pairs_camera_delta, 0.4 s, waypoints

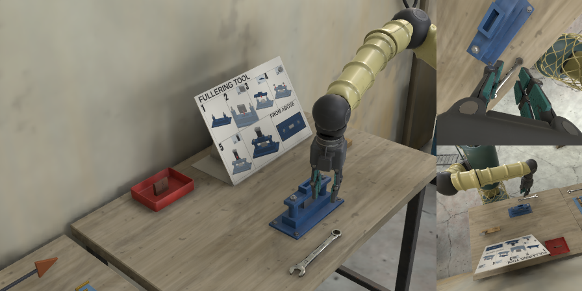R 275 114 1437, 5 83 56, 93 17 -33, 33. Base. Camera 988, -5 -86 -50

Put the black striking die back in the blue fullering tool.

position x=+43 y=-89 z=+108 rotation rx=+3.5 ry=-16.0 rz=-9.5 | base forward=+0 left=+0 turn_left=+0.0
